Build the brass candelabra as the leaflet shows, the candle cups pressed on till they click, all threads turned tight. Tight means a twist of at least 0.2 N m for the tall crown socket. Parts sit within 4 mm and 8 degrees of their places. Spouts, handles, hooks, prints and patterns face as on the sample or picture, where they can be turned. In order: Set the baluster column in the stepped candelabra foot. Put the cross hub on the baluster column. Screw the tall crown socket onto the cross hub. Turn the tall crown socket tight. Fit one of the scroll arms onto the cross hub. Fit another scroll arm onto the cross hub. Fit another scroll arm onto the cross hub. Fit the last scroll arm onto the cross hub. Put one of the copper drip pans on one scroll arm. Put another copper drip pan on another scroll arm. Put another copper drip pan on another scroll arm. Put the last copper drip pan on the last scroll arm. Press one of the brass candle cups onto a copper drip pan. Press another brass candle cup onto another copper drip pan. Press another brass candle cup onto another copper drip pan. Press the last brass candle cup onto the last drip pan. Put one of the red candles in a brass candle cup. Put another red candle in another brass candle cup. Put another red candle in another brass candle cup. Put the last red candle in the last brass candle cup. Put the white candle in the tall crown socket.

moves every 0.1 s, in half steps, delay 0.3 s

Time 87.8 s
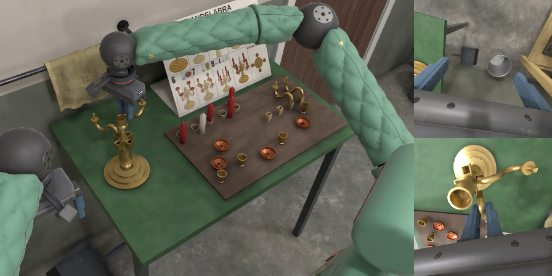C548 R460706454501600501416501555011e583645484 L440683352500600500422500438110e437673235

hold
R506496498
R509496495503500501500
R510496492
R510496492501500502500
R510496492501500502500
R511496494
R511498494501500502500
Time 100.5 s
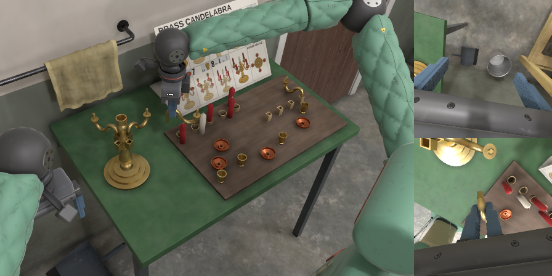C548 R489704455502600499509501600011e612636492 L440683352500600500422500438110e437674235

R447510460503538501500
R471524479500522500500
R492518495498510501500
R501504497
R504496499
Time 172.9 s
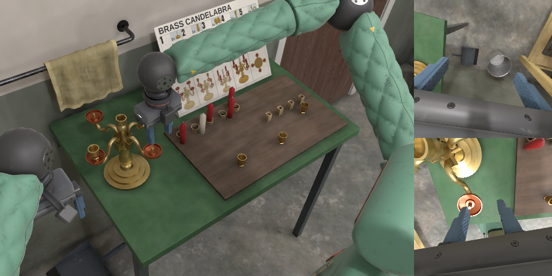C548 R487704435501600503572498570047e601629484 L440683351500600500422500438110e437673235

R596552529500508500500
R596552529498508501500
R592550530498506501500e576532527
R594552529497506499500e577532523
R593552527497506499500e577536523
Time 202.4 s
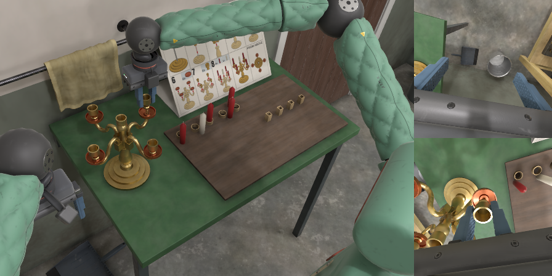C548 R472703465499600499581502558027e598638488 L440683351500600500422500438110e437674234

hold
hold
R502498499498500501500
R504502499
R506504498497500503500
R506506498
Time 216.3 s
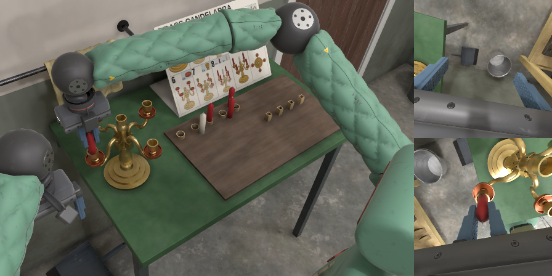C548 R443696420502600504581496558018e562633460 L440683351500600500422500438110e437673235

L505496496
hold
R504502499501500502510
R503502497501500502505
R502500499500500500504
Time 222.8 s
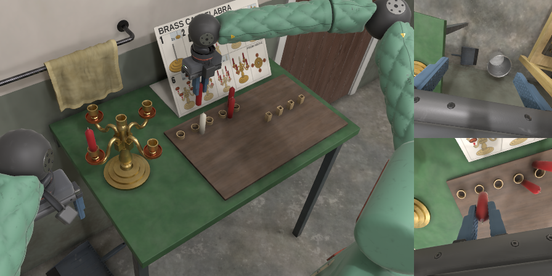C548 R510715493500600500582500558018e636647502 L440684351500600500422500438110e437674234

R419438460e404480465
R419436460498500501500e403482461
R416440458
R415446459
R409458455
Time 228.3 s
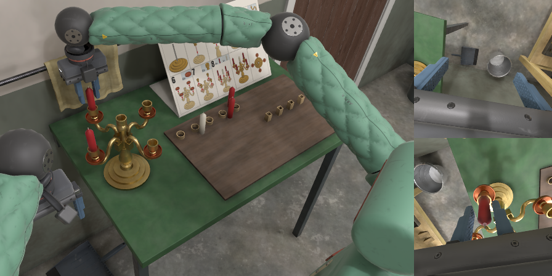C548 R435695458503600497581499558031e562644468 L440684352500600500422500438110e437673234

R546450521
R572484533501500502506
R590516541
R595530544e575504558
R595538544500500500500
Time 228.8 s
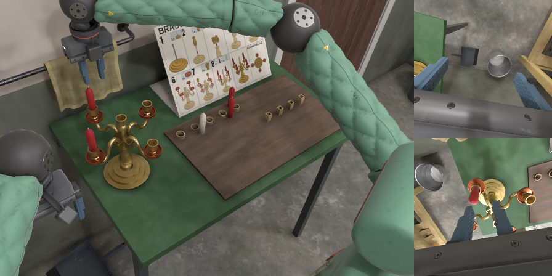C548 R442681461502600498582499558031e566637468 L440684351500600500422500438110e437673235

R594538542
R594538542500500500500
R596538541
R598540545502500499500
R598540545e580520539
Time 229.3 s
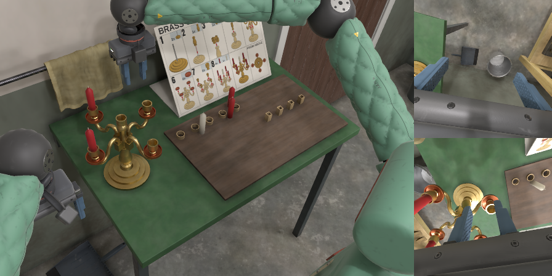C548 R467690473501600498581500558037e591637484 L440684351500600500422500438110e437674234

R595538544501500502500e578520533
R597538543
R594538542
R597540543
R594538542500500500500e579528522
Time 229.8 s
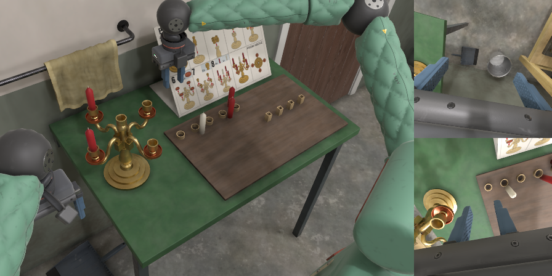C548 R492701485500600499582500558037e617640496 L440684352500600500422500438110e437674234

R595538544e582528519
R595538544503500501500e580530515
R594540542e581534513
R592544541e576536510
R580546537
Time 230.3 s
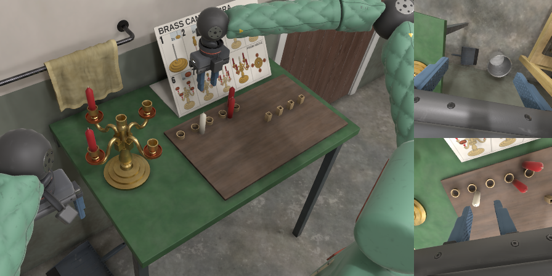C548 R515711495500600500582501558037e642647503 L440683352500600500422500438110e437674234

R557548526 L502498499
R530544512
R512526504
hold
hold
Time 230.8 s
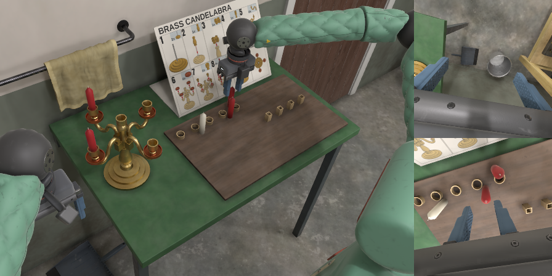C548 R537725506499600500582501558037e663656505 L440683351500600500422500438110e437674234

hold
R504512499
R504530499
R504538499
R502538499
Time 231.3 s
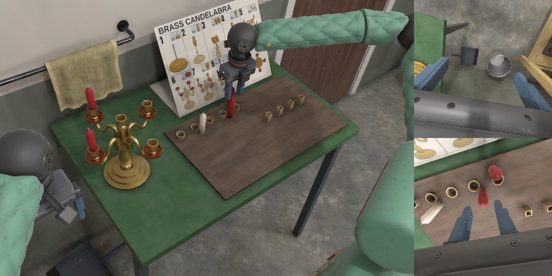C548 R537727506499600501582500558037e664658506 L440684351500600500422500438110e437674234

R502536499e485512506
R504532499
R504516499
hold
hold
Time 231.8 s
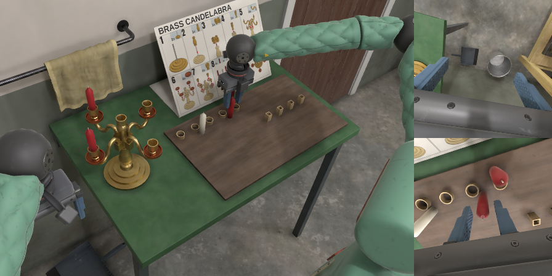C548 R538738506499600501582500558037e663661507 L440684352500600500422500438110e437674234

R502498499500500500471
hold
hold
hold
hold
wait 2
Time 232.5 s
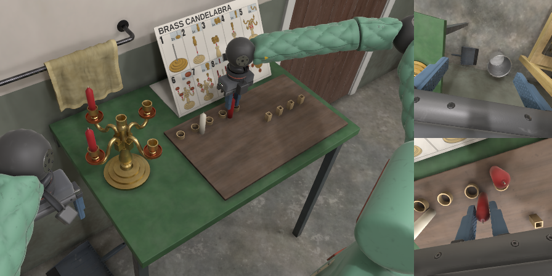C548 R538740506499600501582500558019e663662507 L440684351500600500422500438110e437674234

hold
R502472499
R499446496
R485426478
R471422455e459462492
R455430436e443456491
R446440424e433460491
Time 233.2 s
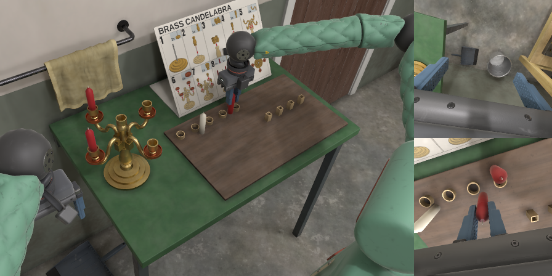C548 R537732505499600500582500558018e663660506 L440684352500600500422500438110e437674234

R444450418e428466490
R442450419e426466489
R442448419501500502500e424466485
R444450416e423464482
R444450416e420466479
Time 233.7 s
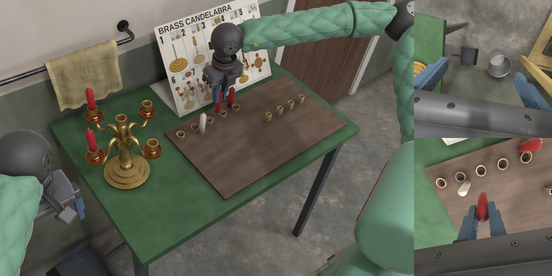C548 R523716486500600501582500558018e650649503 L439684351500600500422500438110e437674234

R442448419499500503500e421466476
R442448419
R444450416
R444450418501500502500
R442450419
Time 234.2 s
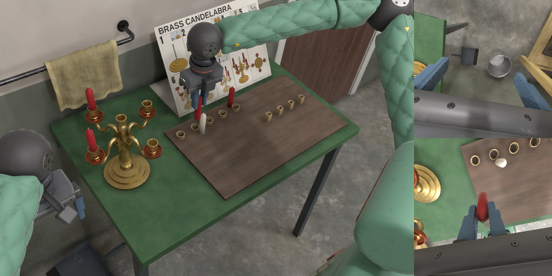C548 R509704467499600501582500558018e632638498 L440684351500600500422500438110e437674234

R442448419e418466458
R444452418501500502500
R446458422
R453472430
R464496447
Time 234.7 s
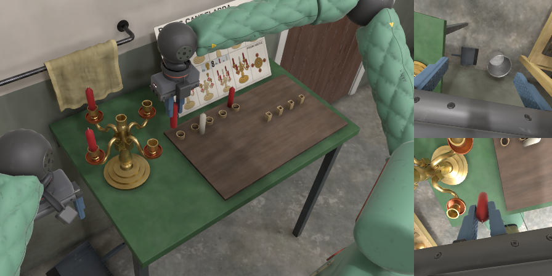C548 R491690442498600502582501558018e613628488 L440684352500600500422500438110e437674234

R480518469
R493518488
hold
R504496499
hold
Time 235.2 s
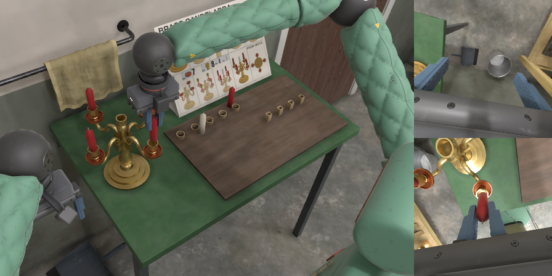C548 R481689428497600502582501558018e598624480 L440684351500600500422500438110e437673234

hold
hold
R503500501
R503504501501500502500
R504508499
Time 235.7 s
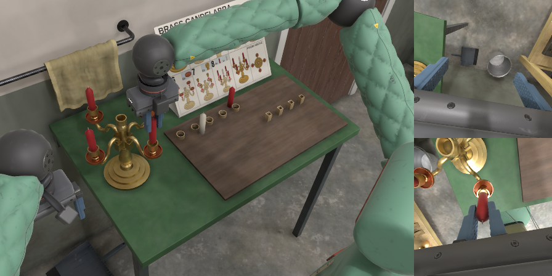C548 R481689428497600502581501558018e598625480 L440684351500600500422500438110e437674234

R504508499
R502508499
R502508499
R504510500
R503512501
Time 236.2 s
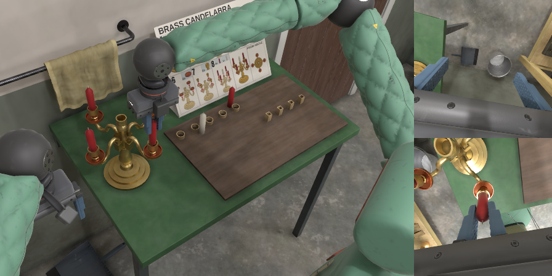C548 R481691428496600502582502558018e597625480 L440684351500600500422500438110e437673234

R503516501
R501518502
R501522502
R501526502
R501528502501500502500
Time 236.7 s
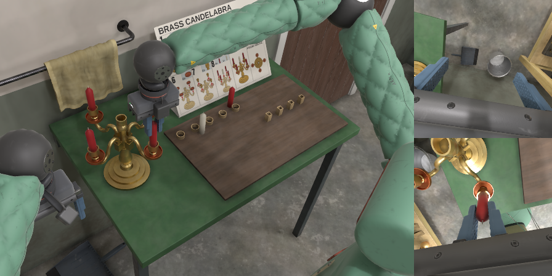C548 R481692428497600502582502558018e597626481 L440684351500600500422500438110e437673234

R501530502e489510500
R501532502
R501536502503500501500
R501538502
R501540502501500502500
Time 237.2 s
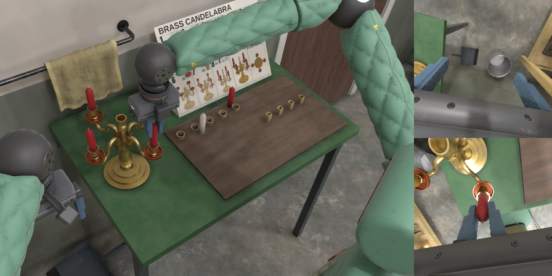C548 R481694428496600502582502558018e597626481 L440684351500600500422500438110e437673235

R501540502
R501540502501500502500
R501540502
R502498499 L502498499
R499498503
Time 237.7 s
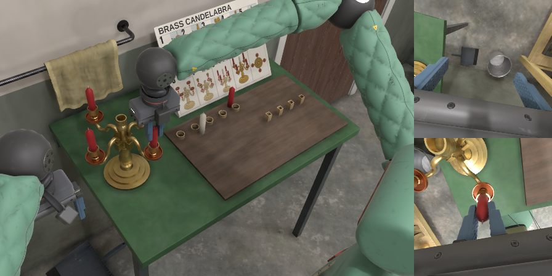C548 R481696428495600503582502558018e597627481 L440684351500600500422500438110e437673235

hold
hold
hold
hold
R501502502501500502510
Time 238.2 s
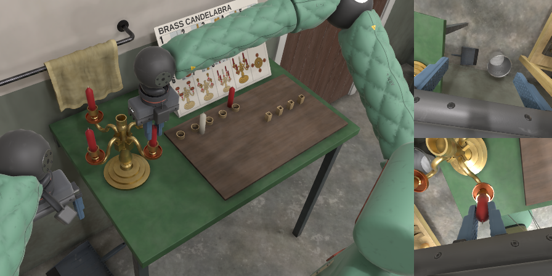C548 R481696428496600503582502558018e597626480 L439684352500600500422500438110e437674235

R501500502501500502513
hold
hold
hold
R504492499
R504472499
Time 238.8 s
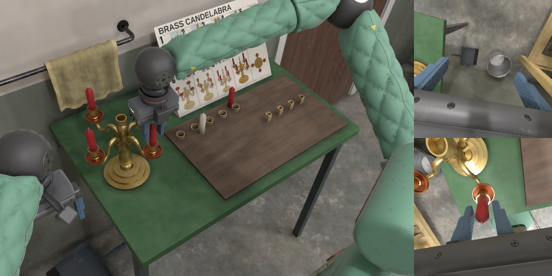C548 R480696428495600503582502558031e597626481 L439684352500600500422500438110e437674234

R503450501
R507430506
R514424514
R527446537
R539482560500500500506
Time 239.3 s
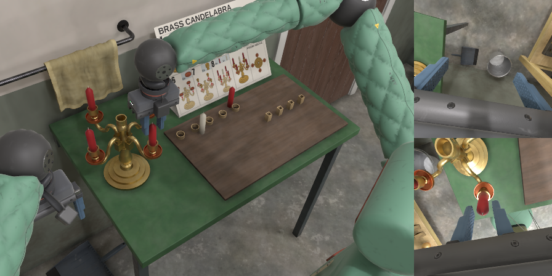C548 R480691428495600503582502558031e598625480 L440684351500600500422500438110e437674234

R550514577499500498500e547524536
R555530584e551530539
R556536582499500498500e551536541
R556540584e553540540
R556540584499500498500e552542538
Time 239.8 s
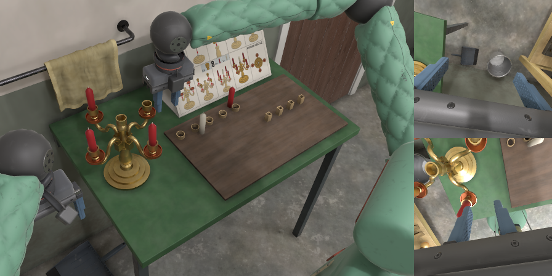C548 R489683443495600503582502558037e609624484 L440684352500600500422500438110e437674235

R557542585e554542536
R555540584e552540532
R555540584499500498500e552542530
R557542585e551544528
R556540584e550542526
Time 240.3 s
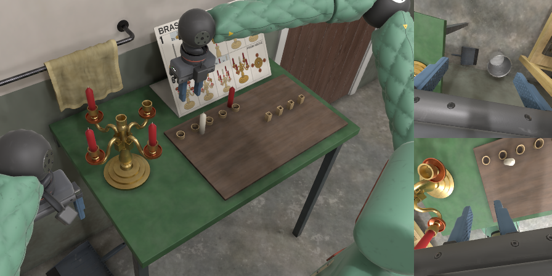C548 R503694465496600502582502558037e627633494 L440684351500600500422500438110e437674234

R556538582e549540522
R556540584499500498500e546540519
R557540585e545542518
R554540582e542538514
R554540582499500498500
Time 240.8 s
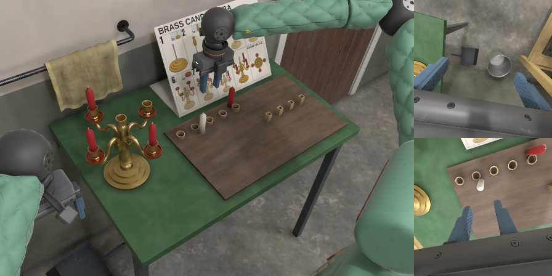C548 R518706488497600501582501558037e644643501 L440684351500600500422500438110e437674234

R555540584
R553544581
R547550570500500500500
R533548548e512528508
R518540525
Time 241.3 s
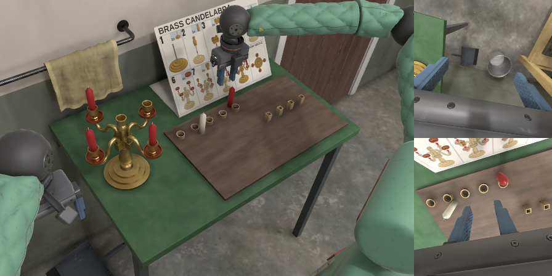C548 R532717511499600500582501558037e658654505 L440684351500600500422500438110e437674234

R507524508
hold
hold
hold
R506512498499500498500
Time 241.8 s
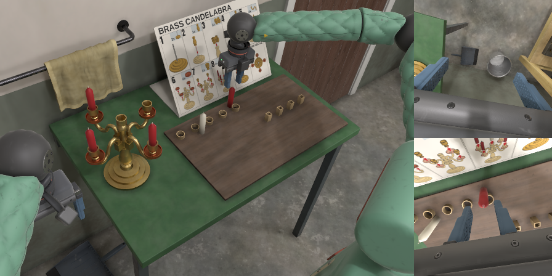C548 R537728520499600500582501558037e664660506 L439684351500600500422500438110e437675234

R505528496
R503536497
R504536499
R504534500
R504530499
R502518499
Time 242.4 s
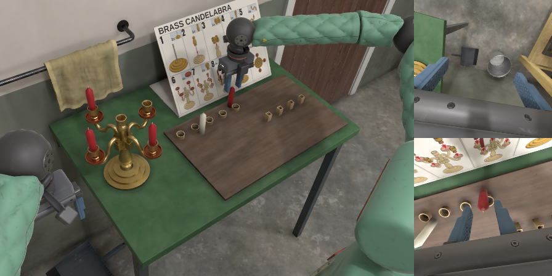C548 R538733519500600500582500558037e663662507 L440684352500600500422500438110e437674234

hold
hold
R504496499500500500471
hold
hold
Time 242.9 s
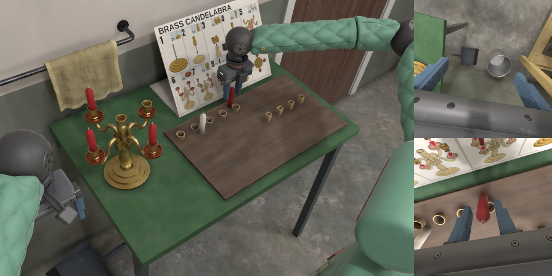C548 R538740519500600500582500558037e663665508 L440684351500600500422500438110e437674234

hold
hold
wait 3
R502474499e489488498
R499446496e487476494
R480422482e474466493
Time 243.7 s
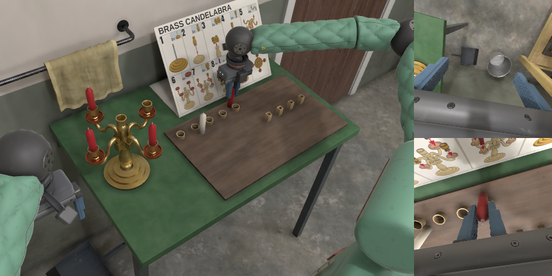C548 R538739519500600500582500558018e663665508 L440684351500600500422500438110e437674234

R461416463
R441424449498500501500
R429436441
R426444438e418466492
R427444435e417464488
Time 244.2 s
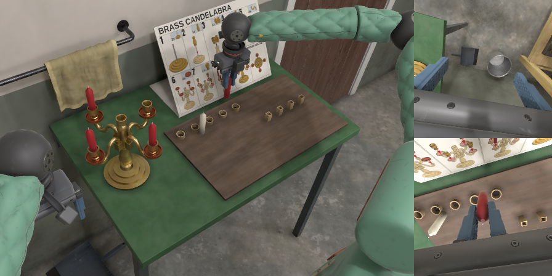C548 R532723514500600500582500558018e659658506 L440684351500600500422500438110e437675234

R426442433e413466485
R427442435498500501500e415472483
R425442436e414474481
R428444439e415474478
R428442437499500503500e414474474
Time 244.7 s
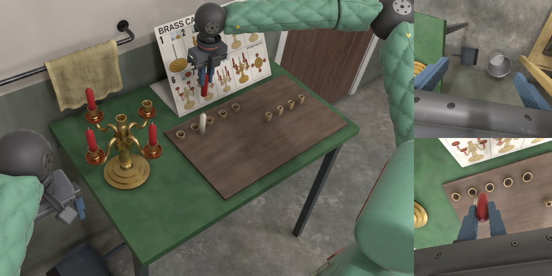C548 R514710499500600499582500558018e640648503 L440684352500600500422500438110e437674234

R428444437e414474470
R427444435
R426444433498500501500
R430452436
R434464443
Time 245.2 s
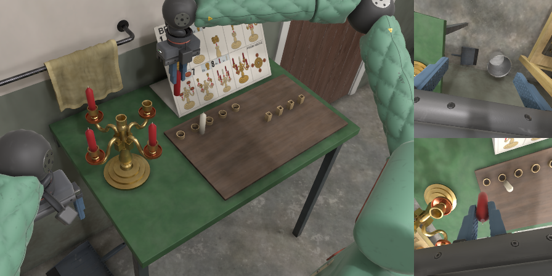C548 R491694480499600498582502558018e620639496 L440684351500600500422500438110e437674234

R452492458
R473516474
R490518491
R499506498499500503500
hold
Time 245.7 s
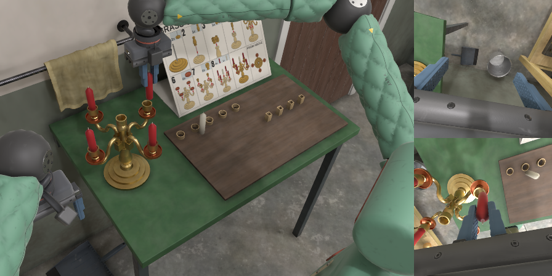C548 R474687466500600497582502558018e601634488 L439684351500600500422500438110e437674234

hold
hold
hold
R504500500
R504504500
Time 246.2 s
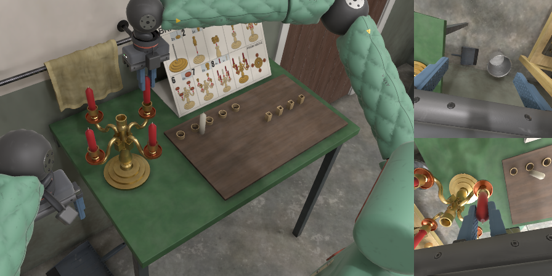C548 R473689465498600497582503558018e600636488 L440684351500600500422500438110e437674234

R504506500
R503508501
R502508499
R504508499
R504508499
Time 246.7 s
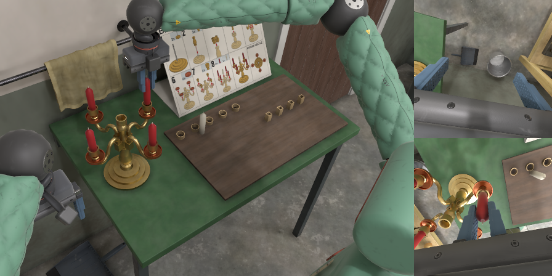C548 R473690465499600497582503558018e600636488 L440684351500600500422500438110e437674234

R504510499e486506497
R501514497
R501518497
R501520497
R501522497
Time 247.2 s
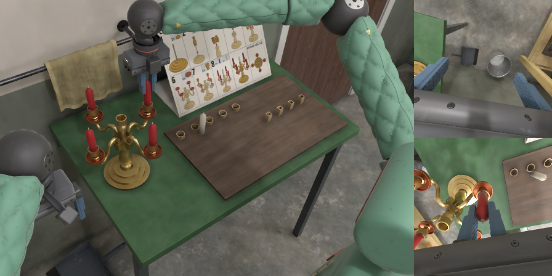C548 R473692465498600497582503557018e600636488 L440684351500600500422500438110e437674234

R501526497
R501528497
R501530497496500501500
R501532497
R501534497
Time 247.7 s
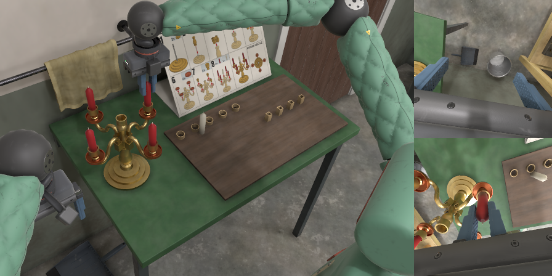C548 R473693465498600498582503557018e599637488 L440684351500600500422500438110e437674234

R501534497
R501534497496500501500
R501534497
R501536497
R501542497
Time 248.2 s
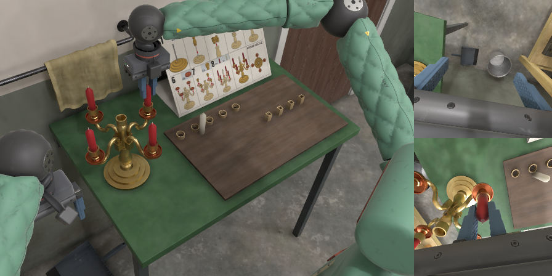C548 R473696466498600497582504557018e600638489 L440684351500600500422500438110e437674234

R502498499500500500500
hold
hold
hold
hold
